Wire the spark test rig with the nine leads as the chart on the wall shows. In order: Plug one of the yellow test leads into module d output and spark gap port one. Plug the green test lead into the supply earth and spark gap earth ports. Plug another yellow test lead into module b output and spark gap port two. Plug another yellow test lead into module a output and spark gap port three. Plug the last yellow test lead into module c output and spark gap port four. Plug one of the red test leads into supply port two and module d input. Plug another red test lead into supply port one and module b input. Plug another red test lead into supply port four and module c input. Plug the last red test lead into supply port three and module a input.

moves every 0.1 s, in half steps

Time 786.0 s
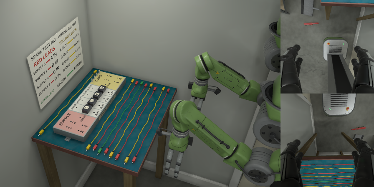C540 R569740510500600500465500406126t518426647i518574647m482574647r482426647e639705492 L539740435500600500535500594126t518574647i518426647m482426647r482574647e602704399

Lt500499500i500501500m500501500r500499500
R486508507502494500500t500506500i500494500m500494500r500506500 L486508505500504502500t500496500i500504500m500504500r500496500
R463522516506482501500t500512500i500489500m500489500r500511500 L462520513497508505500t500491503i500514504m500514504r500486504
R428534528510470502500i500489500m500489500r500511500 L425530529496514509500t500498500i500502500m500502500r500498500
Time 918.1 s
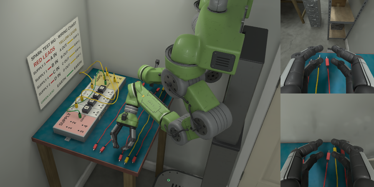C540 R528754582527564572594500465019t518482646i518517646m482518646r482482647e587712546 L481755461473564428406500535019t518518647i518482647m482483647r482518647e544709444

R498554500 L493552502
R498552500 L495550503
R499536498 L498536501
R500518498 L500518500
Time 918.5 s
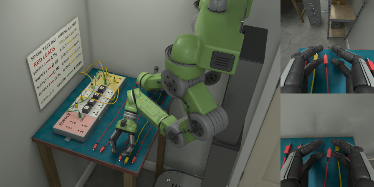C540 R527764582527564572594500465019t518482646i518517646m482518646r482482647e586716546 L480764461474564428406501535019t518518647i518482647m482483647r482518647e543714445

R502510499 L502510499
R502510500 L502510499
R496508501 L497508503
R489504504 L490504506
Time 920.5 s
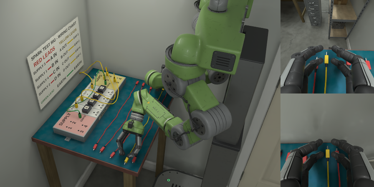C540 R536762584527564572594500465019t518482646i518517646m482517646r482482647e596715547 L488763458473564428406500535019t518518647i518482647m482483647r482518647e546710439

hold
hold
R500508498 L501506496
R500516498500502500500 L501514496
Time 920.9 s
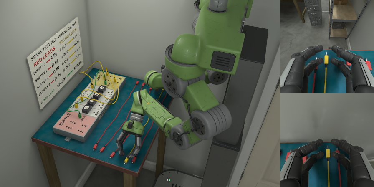C540 R536763584527564572594500465019t518482646i518517646m482517646r482482647e595715547 L488764458473564428406500535019t518518647i518482647m482483647r482518647e546710440

R500518500 L500516498
R498514500 L498512500
R494508501 L493508502
R489504504 L490506506
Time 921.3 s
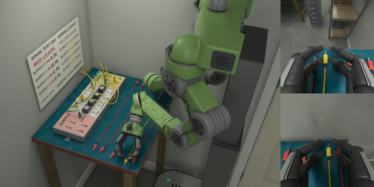C540 R535766584528564572593500464019t518482646i518517646m482517646r482482647e594716547 L487766458473564428406500535019t518518647i518482647m482483647r482518647e546712440

R482504506 L484506508
R478506507 L479506509m500500499
R488506505 L488504505
R501504502 L500504498
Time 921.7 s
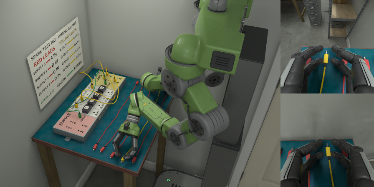C540 R532767585528564572593500464019t518482646i518517646m482517646r482482647e591718546 L484767459474564428406500535019t518518647i518482647m482483646r482518647e545714443

R504502499 L505502497500502502500
hold
L502500499
hold
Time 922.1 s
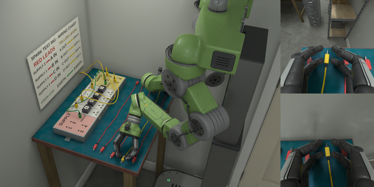C540 R532767585528564572593500464019t518482646i518517646m482517646r482482647e591718546 L484768459472564428407500536019t518518647i518482647m482483646r482518647e545714442

hold
L500500502
L501500502
hold
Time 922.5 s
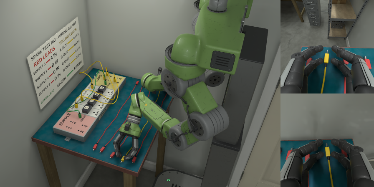C540 R532768585528564572593500464019t518482646i518517646m482517646r482482647e591718546 L484768459472564428407500536019t518518647i518482647m482483646r482518647e545714442

hold
hold
Lm500515494r500485494
hold
Lm500515494r500485494
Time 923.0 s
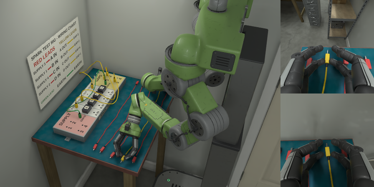C540 R532768585528564572593500464019t518482646i518517646m482517646r482482647e591718546 L484768459472564428407500536019t518518647i518482647m482488644r482512645e545714442

Lm500515493r500485493
hold
Lm500514493
hold
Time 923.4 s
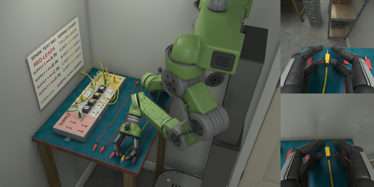C540 R532768585528564572593500464019t518482646i518517646m482517646r482482647e591718546 L484768459472564428407500536019t518518647i518482647m482489644r482512645e545714442

hold
hold
Rm500485494r500515494
hold
Rm500485493r500515493
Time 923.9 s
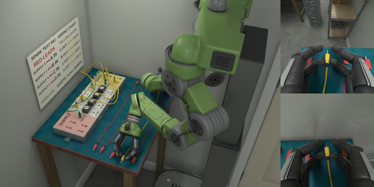C540 R532768585528564572593500464019t518482646i518517646m482512644r482488645e591718546 L484768459472564428407500536019t518518647i518482647m482489644r482512645e545714442

Rm500485493r500515493
hold
hold
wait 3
R498496501 L498496501
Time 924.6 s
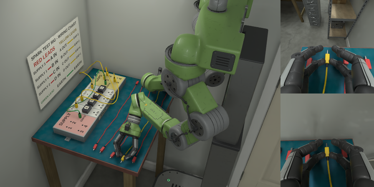C540 R532768585528564572593500464019t518482646i518517646m482511644r482488644e591718546 L484768459472564428407500536019t518518647i518482647m482489644r482512645e545714442

R493490502 L491490504
R485480505498500501500 L484480508502498499500
R474474506495502503500 L474474512506496499500
R463468510492506508500 L463468518515492499500
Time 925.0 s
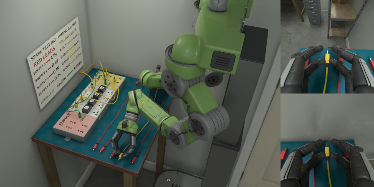C540 R529764586527566570593500463019t518482646i518517646m482511644r482488644e588718545 L481764461474566429406499534019t518518647i518482647m482489644r482512645e544713445

R453462509487512513500 L453462524523488499500
R445458507481516518500 L445460532533482500500e475498537
R441460506476518521500 L440460535541476502500
R437460505474520525500 L439460539545474501500
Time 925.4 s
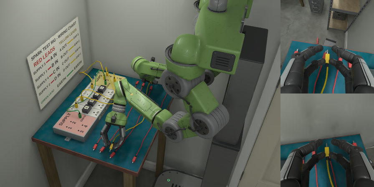C540 R518756587526578558588506453019t518482646i518517646m482511644r482488644e578716544 L470757467482580443402493521019t518518647i518482647m482489644r482512645e538712452

R437460505473520526500 L439460539545476501500
R437460504473520526500 L439460539545476501500
R437460504473522526500 L439462539545474501500e447486524
R431462506473522526500e469480511 L439462539545474501500e446486520
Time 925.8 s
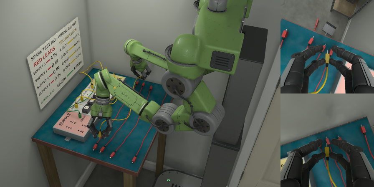C540 R503749587518591537578510438019t518482646i518517646m482511644r482488644e565710547 L456749476491595470401490499019t518518647i518482647m482489644r482512645e527708458

R428464508473522526500e443476525 L441464539545476501500e447488514
R439466504473522526500e455480526 L446466547546480499500e450490511
R456468504476522525500e472488522 L454472553542484498500
R470478505477522525500e483498519 L468478566535492498500
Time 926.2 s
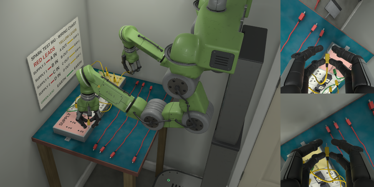C540 R490742588504599516565509425019t518482646i518517646m482511644r482488644e555705551 L444743487494600500402494480019t518518647i518482647m482489644r482512645e516705461

R477486511480524524500 L481486580529500499500
R484494517484524523500 L492494593525510498500
R488500518487526521500 L500500603521516497500
R489504512485526521500 L503504608519518498500
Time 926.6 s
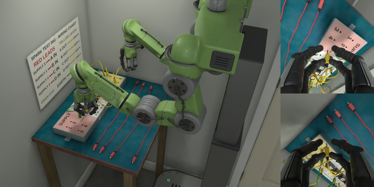C540 R485741590490599504549508413019t518482646i518517646m482511644r482488644e555706554 L441741506497598518401500484019t518518647i518482647m482489644r482512645e510704465

R486504507485526521500 L503504608519520498500
R485504503487526520500 L502504605519520496500
R484504500487526520500 L500506603519522496500
R482508500490528518500 L494510595519526498500
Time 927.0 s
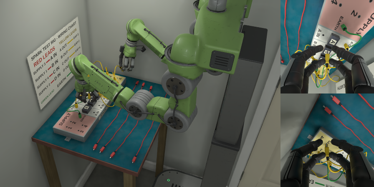C540 R481742591476597496530504405019t518482646i518517646m482511644r482488644e557708555 L440742529503595531400504499019t518518647i518482647m482489644r482512645e502703473

R482510500492528517500 L487512587521532499500
R481516504494530515500 L477518579521540499500
R481518510497530512500 L471522571518544500500
R482524514498526508500 L469528560516542500500
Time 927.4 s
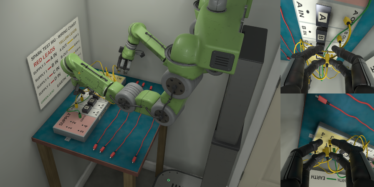C540 R476745592465594498508501400019t518482646i518517646m482511644r482488644e559712554 L435745547515590541404504527019t518518647i518482647m482489644r482512645e490700481

R484528517498524508500 L471532551515540499500
R490530516499520506500 L479534536512532501500
R497528514501514504500 L486532525510522502500
R502524511501508504500 L493528513505512503500
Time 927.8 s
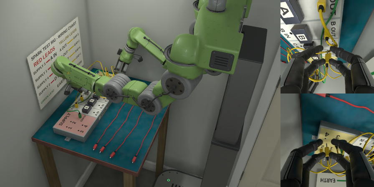C540 R473752596462592502494500400019t518482646i518517646m482511644r482488644e559715554 L429752555526586544413502549015t519514645i518482647m482489644r482512645e479694488

R502516507 L499518506503506503500
R503508503 L502510500
hold
hold
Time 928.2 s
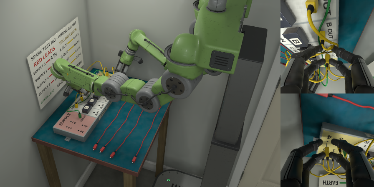C540 R473754597461592503492500400019t518482646i518517646m482511644r482488644e560716553 L429754556526586544414500551017t518516646i518482647m482489644r482512645e478694488

hold
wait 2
L502490499
L502478499
L502462499
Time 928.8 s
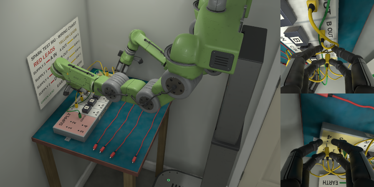C540 R473754597461592503493500400019t518482646i518517646m482511644r482488644e560716553 L429752556526586544414500551018t518517646i518482647m482489644r482512645e479694488

R500498498500502500500 L502450499
L502444499
R502498499500500500500 L503446497
R502498499 L503456497
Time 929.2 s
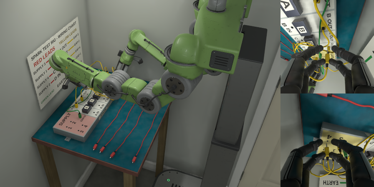C540 R473754597461592503492500400019t518482646i518517646m482511644r482488644e560716553 L429742556526586544414500551019t518517647i518482647m482489644r482512645e479690488

L502470499
hold
L500494498
hold
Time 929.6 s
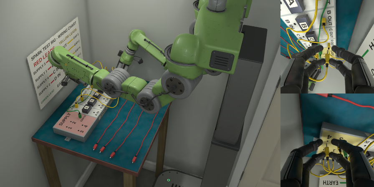C540 R473754597461592503492500400019t518482646i518517646m482511644r482488644e560716553 L429738556526586544414500551019t518517647i518482647m482489644r482512645e478688488

hold
hold
hold
L505498497
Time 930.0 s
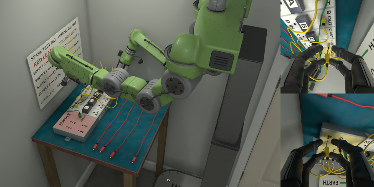C540 R473754597461592503492500400019t518482646i518517646m482511644r482488644e560716553 L429738556526586544414500551019t518517647i518482647m482489644r482512645e478688488

hold
L503498497
hold
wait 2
L505512503
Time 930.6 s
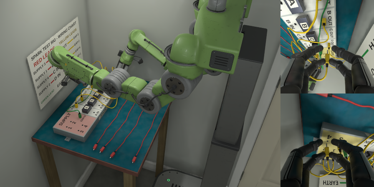C540 R473754597461592503492500400019t518482646i518517646m482511644r482488644e560716553 L429738556526586544414500551019t518517647i518482647m482489644r482512645e479689488

L510524511
L510534511
L506538508
L504542501500500500500
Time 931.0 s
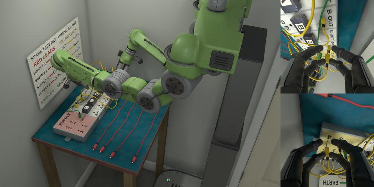C540 R473754597461592503492500400019t518482646i518517646m482511644r482488644e560716553 L430745558527586544414500551019t518517647i518482647m482489644r482512645e479691489

L502540499
L501536494
L498530489
L495518486
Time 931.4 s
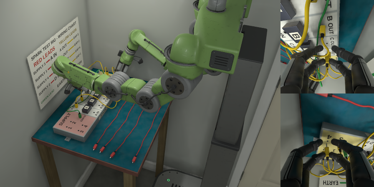C540 R473754597461592503492500400019t518482646i518517646m482511644r482488644e560716553 L430753558527586544414500551019t518517647i518482647m482489644r482512645e479694489

L495508485
hold
L501500494
hold
hold
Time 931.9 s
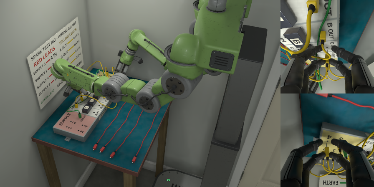C540 R473754597461592503492500400019t518482646i518517646m482511644r482488644e560716553 L429754556527586544414500551019t518517647i518482647m482489644r482512645e478695488

R505502495 L504504501497500495500
R508506492498500500500 L508512502492500492500
R504508493 L508512502
R499508498 L508508502
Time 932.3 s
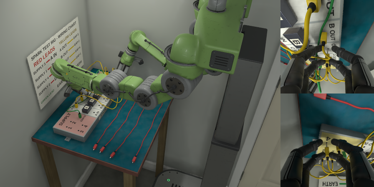C540 R474755596461592502492499400019t518482646i518517646m482511644r482488644e561716553 L430757556530586541414505551019t518517647i518482647m482489644r482512645e476692490

R496506499 L505504503
R496504499 L505502503
R496502499 L506502501
R497502497 L506504501
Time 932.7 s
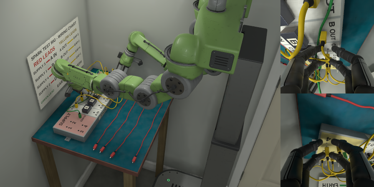C540 R473757596461592502492499400019t518482646i518517646m482511644r482488644e560717553 L430757558530586541414505551019t518517647i518482647m482489643r482512645e477692491

R500504498 L504506499
R504506499 L501506494
hold
hold
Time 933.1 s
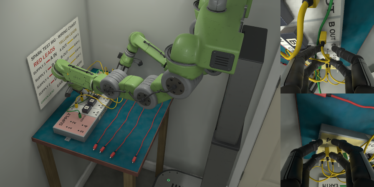C540 R473757596461592502492499400019t518482646i518517646m482511644r482488644e560717553 L430758558530586542414505551019t518517647i518482647m482489643r482512644e477692491

L503506497
hold
L503506497498500501500
L500504492491500504500
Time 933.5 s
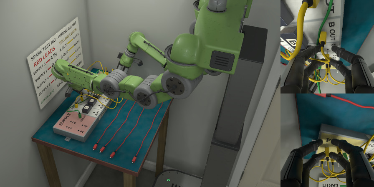C540 R473757596461592502492499400019t518482646i518517646m482511644r482488644e560717553 L430758558529586541414505551019t518517647i518482647m482489643r482512644e477692491

L497502485486500509500
L497502485481500512500
L499502487476500513500
L499500494484500508500
